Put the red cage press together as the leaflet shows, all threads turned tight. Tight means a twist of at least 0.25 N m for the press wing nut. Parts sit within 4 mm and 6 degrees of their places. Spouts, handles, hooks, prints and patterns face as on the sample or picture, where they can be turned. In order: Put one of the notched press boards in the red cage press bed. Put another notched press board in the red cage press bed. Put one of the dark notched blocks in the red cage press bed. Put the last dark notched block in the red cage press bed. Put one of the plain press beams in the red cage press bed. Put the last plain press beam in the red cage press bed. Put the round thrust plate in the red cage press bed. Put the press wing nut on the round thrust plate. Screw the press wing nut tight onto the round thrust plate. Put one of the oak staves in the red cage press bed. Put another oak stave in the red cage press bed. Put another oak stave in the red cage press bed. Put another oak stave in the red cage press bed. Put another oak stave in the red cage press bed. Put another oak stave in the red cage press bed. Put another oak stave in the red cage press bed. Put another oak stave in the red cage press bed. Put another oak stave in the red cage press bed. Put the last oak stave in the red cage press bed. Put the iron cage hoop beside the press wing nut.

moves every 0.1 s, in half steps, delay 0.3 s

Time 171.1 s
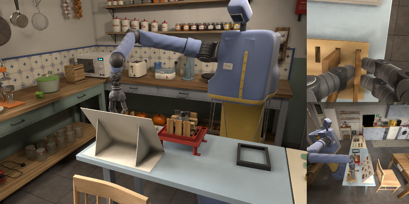C519 R439642594500600500409500541004t500486676i515513678m485513678e462519694

R504422501
R508398499e511464509
R517382496502500501500
R540384487
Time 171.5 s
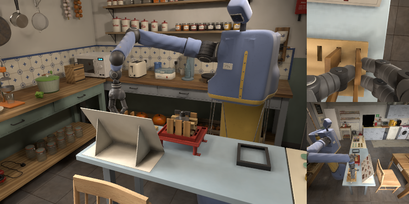C519 R439637595500600500409500541003t500487676i515513678m485513677e463518695

R570404476
R595438465e508462472
R612472458503500500500e504468461
R621498456503500500500e500478453
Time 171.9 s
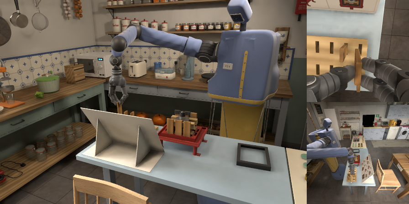C519 R443615593499600499409500541003t500487676i515513678m485513677e465510698

R624510456e498484446
R624514456500500500500e499484442
R624516456e500486435
R625516454500500500500e501486428
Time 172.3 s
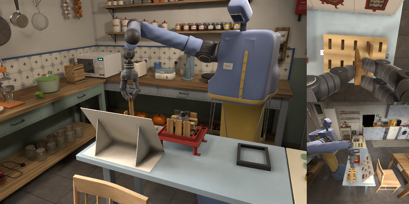C519 R464607585498600501409498541003t500487676i515513678m485513677e467503690

R624516456e505486417
R618516456e506486419
R607518460e508490423
R592516465500500497500
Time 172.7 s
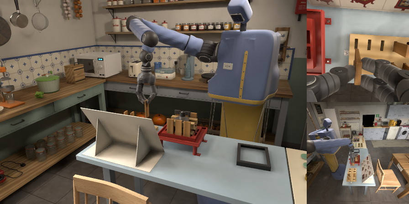C519 R489611576497600501409497541003t500487676i515513678m485513677e467498676

R576514472
R558510478
R537506487
R522502493
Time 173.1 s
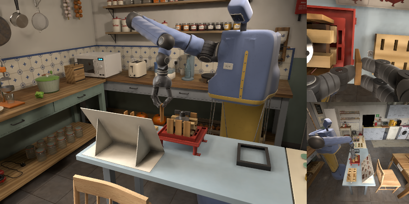C519 R511614567497600502409496541003t500487676i515513678m485513677e470494658

hold
hold
hold
hold
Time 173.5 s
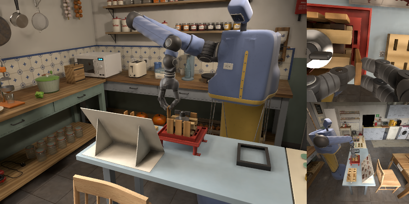C519 R519616564497600502409497541003t500487676i515513678m485513677e471494650

hold
R503498500
hold
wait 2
R507510501502500501500
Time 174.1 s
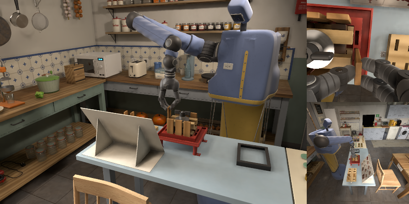C519 R519616564498600502409497541003t500487676i515513678m485513677e470494650

R512522502503502503500
R510532501
R507532501e495516490
R503528503
R503520503
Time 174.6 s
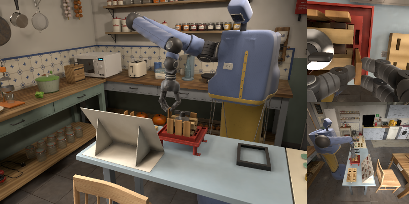C519 R520620564497600503409496542003t500487676i515513678m485513677e470495648

R503510503
hold
Rt500527485i500477489m500478489
hold
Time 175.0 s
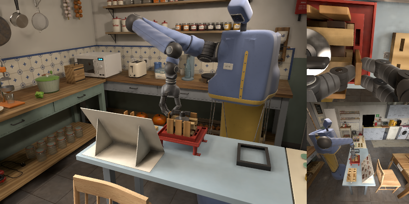C519 R520626564497600503409496542003t500487676i515513678m485513677e470498645

Rt500521490i500482492m500483492
Rt500507497i500494498m500494498
R503498500t500499500i500501500m500501500
Rt500498500i500502500m500502500
Rt500497500i500503500m500503500
Rt500496500i500503500m500503500
Ri500503500m500503500
Ri500502500
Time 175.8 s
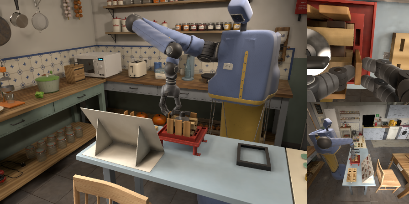C519 R520626564497600503409496542007t500485676i515515678m485515678e470498645

R503496500t500497501m500501500
R503486500
R502472501t500498500
R492458506i500501500
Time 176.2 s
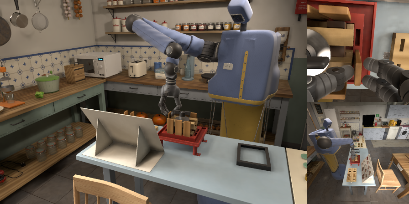C519 R520626564497600503409496542013t500482675i515518678m485518678e470498645

R477454512m500501500
R449470520t500500501e491498558
R423492529498500499500e483516575
R402512535t500499501e477534583
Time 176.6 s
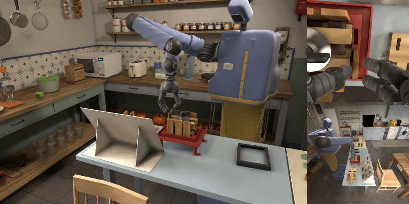C519 R518620565497600503409496542016t500480676i515519678m485518678e470496648

R394522539e477542583
R393528540500500500500e481544578
R394528538e483542575
R394528538499498502500e486544569
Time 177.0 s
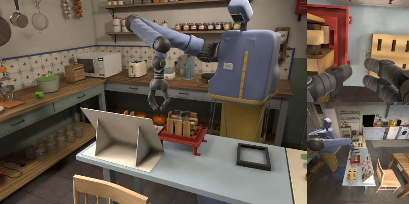C519 R501619571498600502409498542017t500479677i515519678m485519678e467498663

R395528540497498500500e490540565
R395530540e492538559
R397530538e494536547
R406532533499500502500e496532536
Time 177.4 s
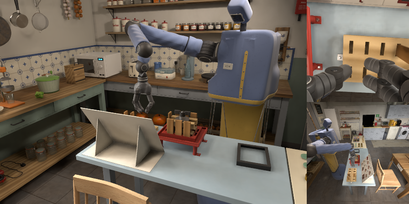C519 R478626579500600501409499541017t500479677i515519678m485519678e464507678

R421532528
R448534518
R468536513
R488528505
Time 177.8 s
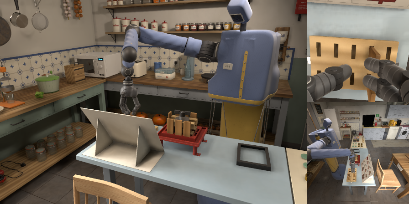C519 R457634587501600500409501541017t500479677i515519678m485519678e463514689

R499520502
hold
R503500500
hold
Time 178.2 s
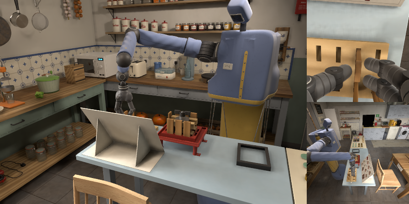C519 R451641589500600500409500541017t500479677i515519678m485519678e462518691

hold
Rt500505500i500496500m500496500
Rt500506500i500495500m500495500
Rt500506500i500495500
Rt500506500i500495500m500495500
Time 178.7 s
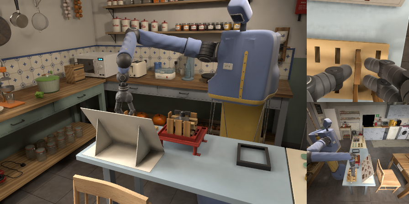C519 R451642589500600500409500541017t500479677i515519678m485519678e462518690

Rt500501500i500495500m500495500
Rt500506497i500495498m500496498
Rt500518491i500487494m500488494
Rt500529484i500480490m500481490
